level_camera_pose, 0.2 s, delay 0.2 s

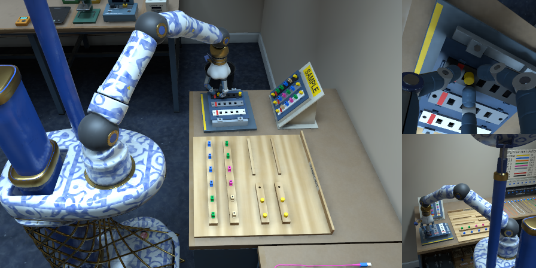R 66 896 1133, 1 100 0, 100 -1 2, 23, tips 0 -19 146, 17 10 146, -17 10 146. Base. Camera 962, -1 71 70, 100 1 0
R517724533501600500600499502023t500500500i500500500m500500500 B500500500

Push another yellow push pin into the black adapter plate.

R517724533501600500600499502016t500504500i497498501m503499500
